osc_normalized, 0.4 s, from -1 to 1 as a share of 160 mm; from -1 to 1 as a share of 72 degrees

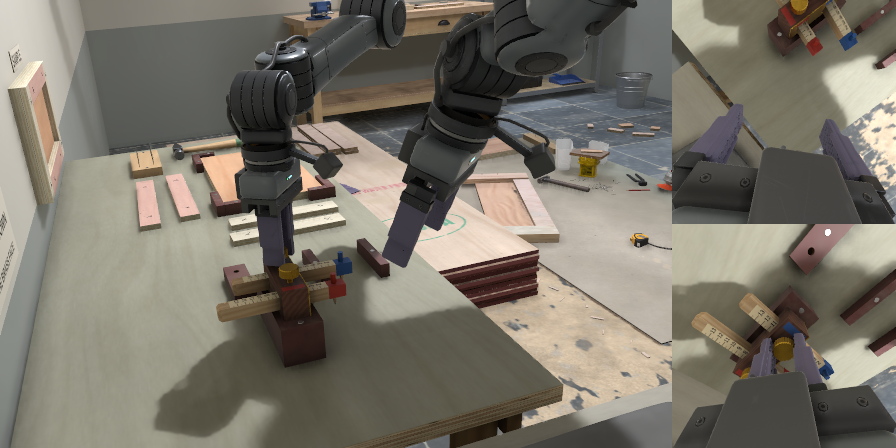R 309 32 115, 0 0 -100, -56 -83 0, 25. L 184 213 191, 25 -25 -93, -71 -71 0, 94. Base. Camera 445 822 482, -25 -89 -38, -96 29 -6

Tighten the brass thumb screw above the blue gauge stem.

[0.000, 0.000, 0.000, 0.000, 0.000, 0.000, 0.14, 0.000, 0.000, 0.000, 0.000, 0.000, 0.000, -1.00, 0.000, 0.000, 0.000]
